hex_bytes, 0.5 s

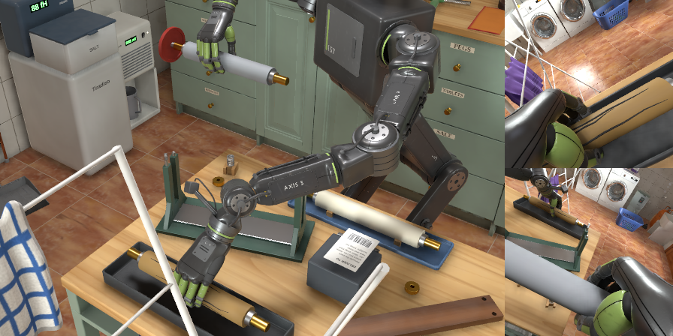R -70 733 1450, 20 97 -14, -59 0 -81, 30, tips 15 25 124, 21 70 125, 4 69 125, -12 68 121, -27 73 110. L -129 956 896, -14 98 11, 58 -1 81, 33, tips 15 -23 124, 22 -71 125, 4 -70 125, -13 -70 122, -28 -73 109. Base. Camera 1011, 0 59 81, 100 0 0

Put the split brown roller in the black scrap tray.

7FA803801800800800D838008008008008008008008008008008008008008008007CB7FC9797FC7F37FECD57E395989A8007418407F67AA8177F87BF8167F57EA7FA800800800
